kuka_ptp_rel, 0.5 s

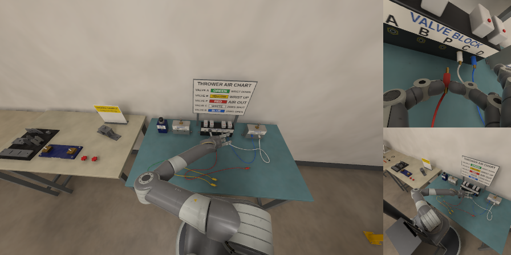R joints -79 102 -68 121 128 39 7, 643 15 66, 67 -35 -65, -2 -89 46, 5, tips 0 -16 159, 30 94 177, 0 12 162, -30 96 176. Torso joints 869. Base. Head 6 49. Camera 18 165 916, 66 7 -75, 10 -99 0

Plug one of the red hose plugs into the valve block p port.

PTP_REL {A1 2.61, A2 -0.21, A3 0.61, A4 -3.17, A5 3.84, A6 -0.69, A7 -5.82}
GRIP(0.0)
